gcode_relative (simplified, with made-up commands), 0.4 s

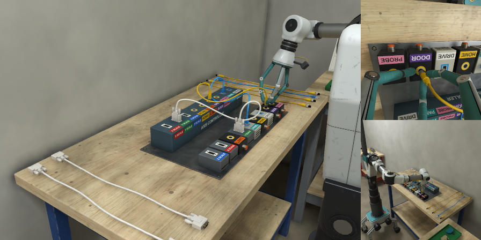R 385 -572 76, 16 23 -96, 47 84 28, 21, tips 0 -19 200, 11 12 201, -11 12 201. Base. Camera -21 609 532, 53 -74 -41, -82 -58 0

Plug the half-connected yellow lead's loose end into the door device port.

G91 G1 X1.2 Y0.6 Z0.1 A-9.2 B5.1 C-0.6 S26.4
